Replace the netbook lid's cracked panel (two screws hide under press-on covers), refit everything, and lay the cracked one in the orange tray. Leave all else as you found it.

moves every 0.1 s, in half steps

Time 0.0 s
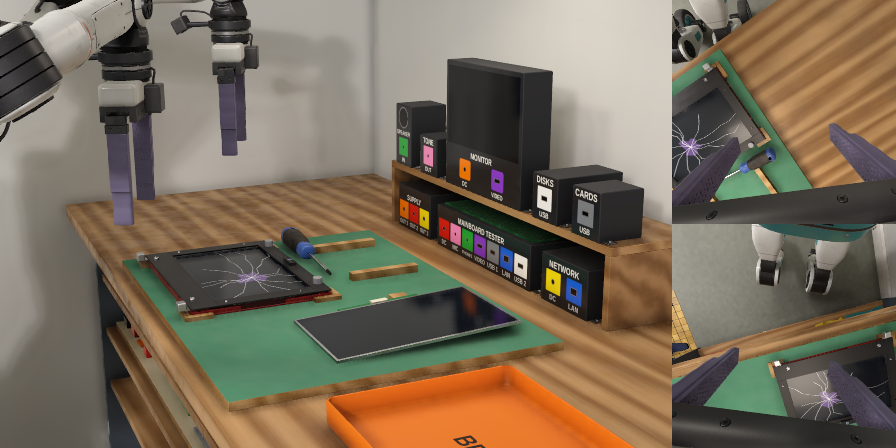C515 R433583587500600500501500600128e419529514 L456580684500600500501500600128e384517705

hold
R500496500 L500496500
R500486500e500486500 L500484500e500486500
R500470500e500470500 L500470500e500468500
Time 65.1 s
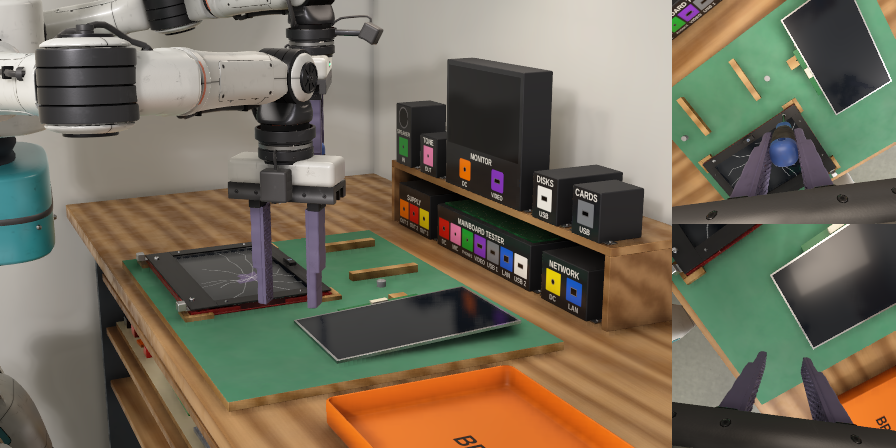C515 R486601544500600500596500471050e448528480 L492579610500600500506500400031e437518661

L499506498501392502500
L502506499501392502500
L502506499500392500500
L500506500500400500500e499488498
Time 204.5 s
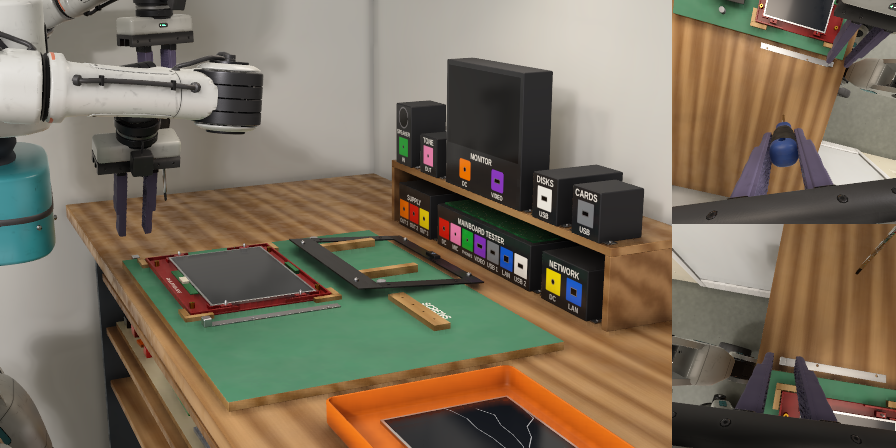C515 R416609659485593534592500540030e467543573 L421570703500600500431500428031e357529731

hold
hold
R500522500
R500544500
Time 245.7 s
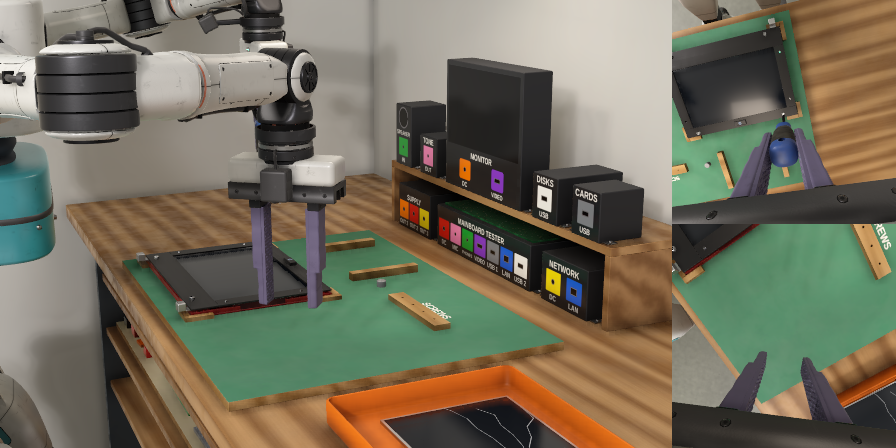C515 R487601543500600500596500471050e447529479 L471577661500600500458500591031e415524709

L498500501500388500500
L498500501500388500500
L497500500499388498500
L497500500500386500500
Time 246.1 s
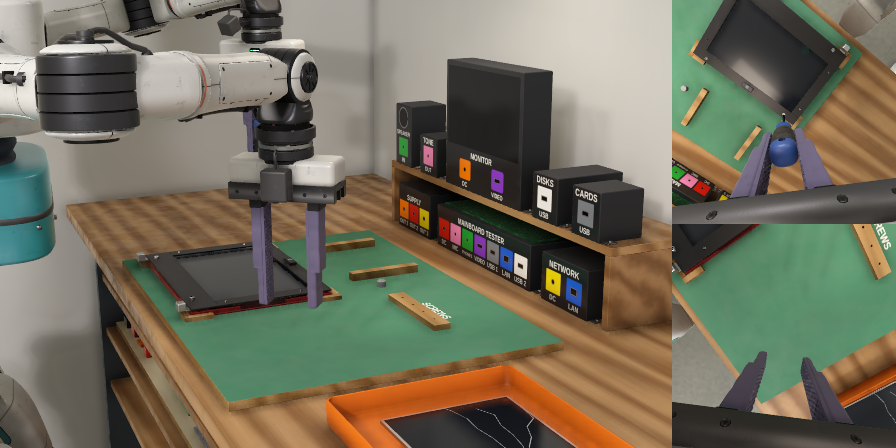C515 R487601543500600500596500471050e447529479 L471578661500600500404500527031e414523709

L498500501500386500500
L500500500500388500500e497486500
L499500498500388500500
L499498498500386500500
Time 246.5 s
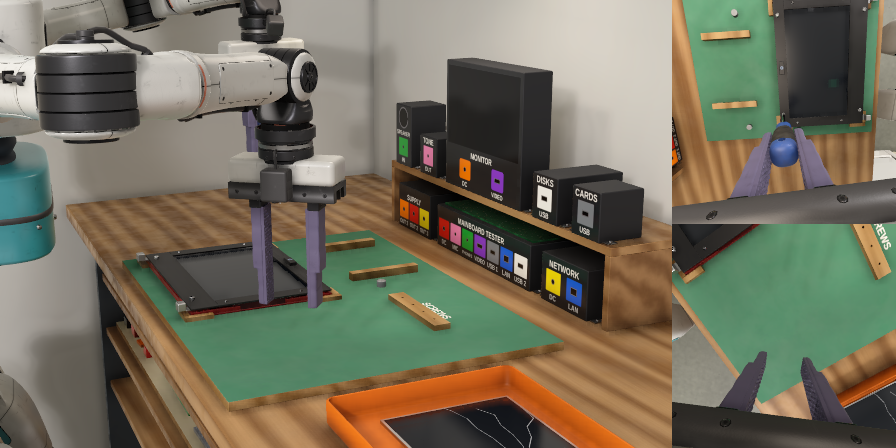C515 R487601543500600500596500471050e447529479 L470578661500600500417500444031e414521709

L499498498500386500500
L499500498500388500500
L499502498500388500500
L500500497500386500500
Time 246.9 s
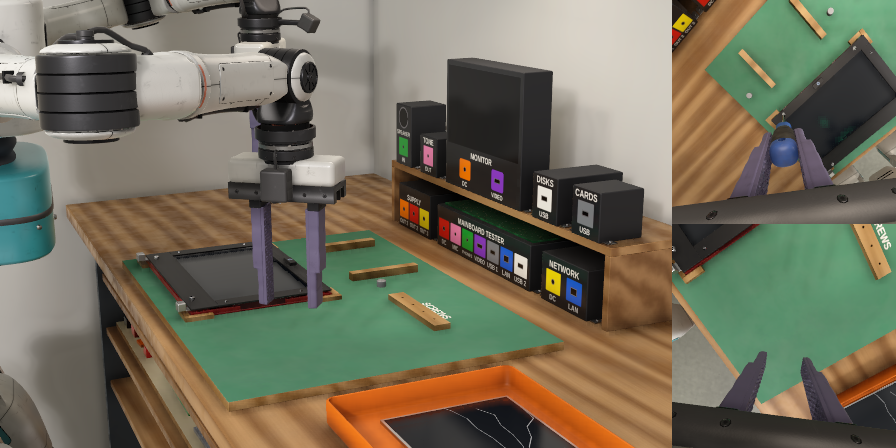C515 R487601543500600500596500471050e447529479 L470578660500600500490500401031e414519709

L500498497500386500500e497482497
L502500499500388500500
L502500499500388500500
L502500499500386500500
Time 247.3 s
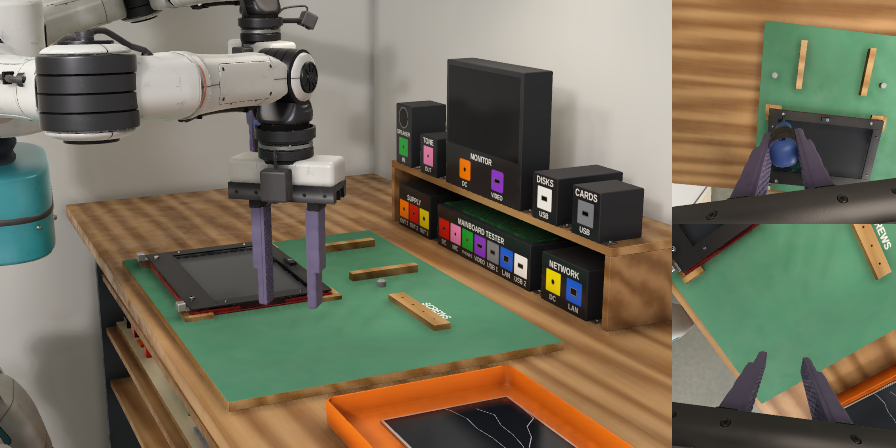C515 R487601543500600500596500471050e447529479 L471578660500600500569500428031e413517709

L502500499500386500500
L502500499500396500500
L500506500500436500500
L500514500500486500500
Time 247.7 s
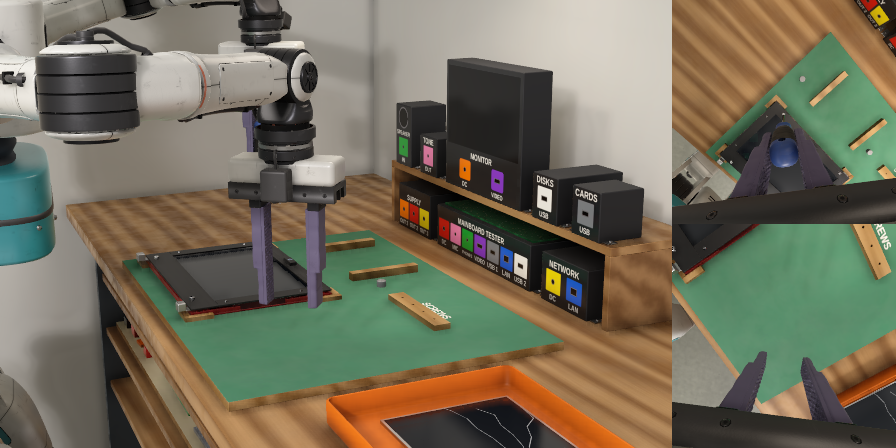C515 R487601543500600500596500471050e447529479 L471579660500600500598500480031e413515708

L500512500501544502500
L498506501501592502500
L497506503500610500500
L497506503500614500500e498508504
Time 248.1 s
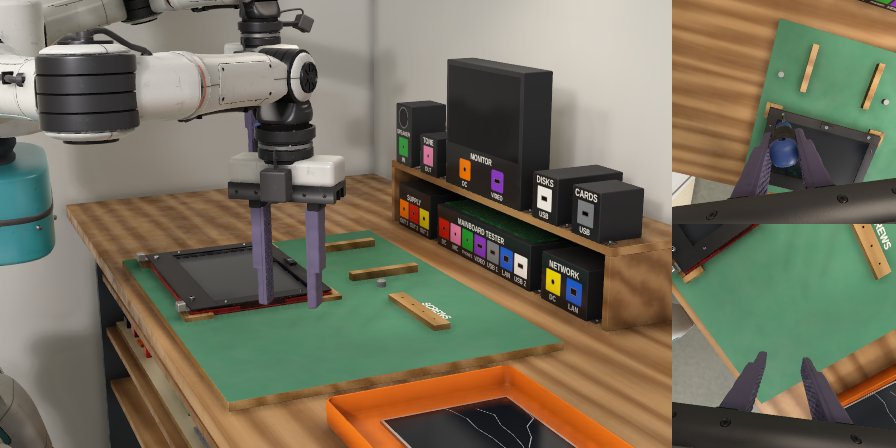C515 R487601543500600500596500471050e447529479 L470579660500600500565500424031e414517709

L498506501500616500500
L500506503501616502500
L500506503500614500500
L500506503500614500500
